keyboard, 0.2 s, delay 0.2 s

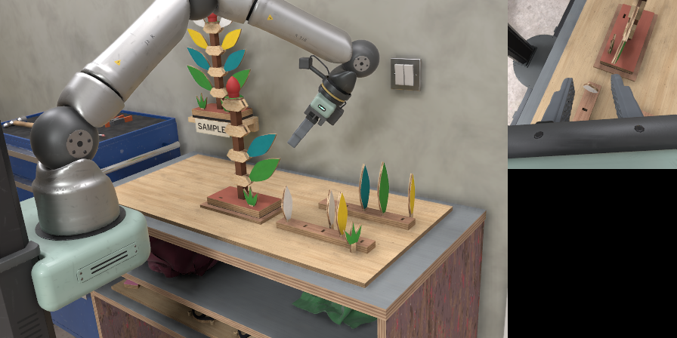R 66 364 1215, -62 76 17, 26 0 97, 42. Base. Camera 593, -3 33 94, 100 8 0

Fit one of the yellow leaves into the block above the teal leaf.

> d8 f6 s11 q7 l4
